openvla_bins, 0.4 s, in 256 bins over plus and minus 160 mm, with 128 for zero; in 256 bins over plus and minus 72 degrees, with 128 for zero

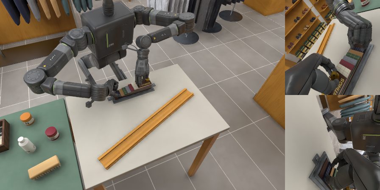R -145 -13 1111, 57 32 76, -40 -70 59, 14, tips 14 27 124, 15 67 125, 7 44 74, -10 40 66, -22 39 60. L -18 -81 1112, 1 64 77, 9 -76 64, 17, tips 16 -29 124, 24 -62 126, 5 -61 125, -10 -43 56, -22 -42 51. Base. Camera 872, 0 -65 -76

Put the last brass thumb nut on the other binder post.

128 128 128 128 128 128 40 128 128 128 129 129 128 128 128 128 128 128 128 128 128 128 128 128 128 128 169 176 7 128 128 128 128 128 128 128 128 128 128 128 128 128 128 128 128 128 128
